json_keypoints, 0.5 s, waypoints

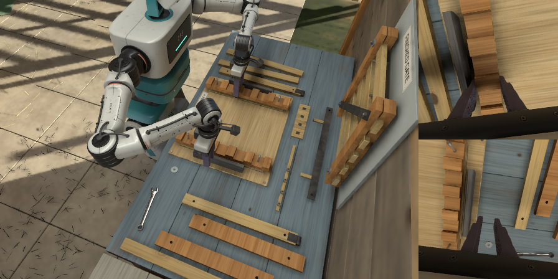R 391 -330 129, 0 0 -100, 0 -100 0, 26. L 360 126 42, 1 0 -100, 0 -100 0, 49. Base. Camera 594 -849 1023, -21 55 -81, 93 36 0
{"right": {"points": [390.4, -330.2, 248.9, 391.0, -307.0, 128.9, 390.8, -353.4, 128.9]}, "left": {"points": [359.0, 126.9, 161.9, 359.6, 91.6, 42.1, 359.9, 161.1, 41.8]}, "base": [0.0, 0.0, 0.000]}

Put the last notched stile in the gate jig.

{"right": {"points": [390.6, -330.0, 248.8, 391.2, -306.9, 128.8, 391.0, -353.2, 128.8]}, "left": {"points": [358.8, 127.1, 151.7, 359.8, 97.3, 31.9, 360.1, 155.8, 31.6]}}
